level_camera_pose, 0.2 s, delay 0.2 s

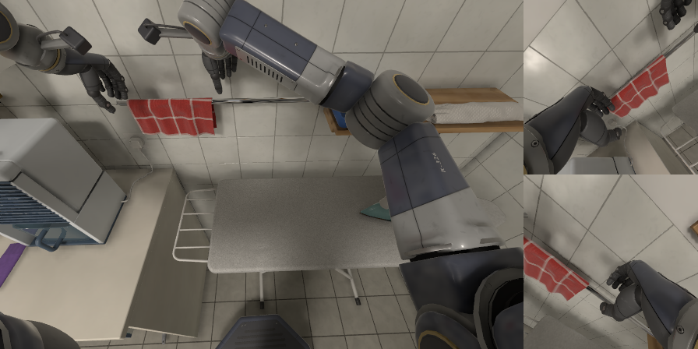R -109 256 521, -3 97 22, -12 -23 97, 36, tips 15 21 125, 21 72 125, 4 72 125, -13 73 121, -27 75 109. L -349 270 455, 1 100 10, -8 10 -99, 36, tips 15 -21 124, 21 -72 125, 4 -73 126, -12 -73 122, -28 -75 109. Base. Camera 1586, 0 77 64, 100 0 0
R473564380497597522488477597036t500500500i500500500m500500500r500500500l500500500 L413568364501600510492510401036t500500500i500500500m500500500r500500500l500500500 B500500500

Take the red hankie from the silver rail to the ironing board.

R465566384497597524487476596036 L411568374501600510492510401036
